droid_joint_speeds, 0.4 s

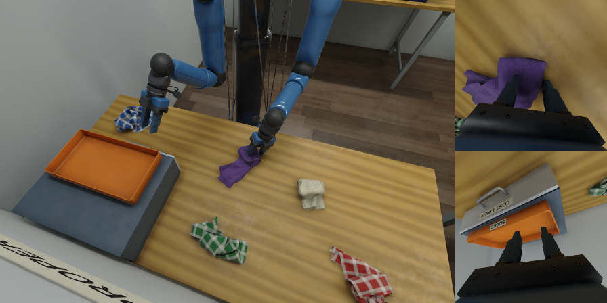R joints 46 -7 144 0 -98 0, 339 -487 256, 43 -45 -79, 72 69 0, 40. L joints -39 4 94 11 -87 43, 380 -82 23, 2 -26 -96, -6 96 -26, 50. Torso joints 728. Base. Camera 900 -262 885, -54 5 -84, 16 99 -4

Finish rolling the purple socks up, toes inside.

[0.00, 0.00, 0.00, 0.00, 0.00, 0.00, 0.57, -0.03, 0.02, -0.03, 0.00, 0.02, 0.02, 0.59, 0.000, 0.000, 0.000, 0.000]
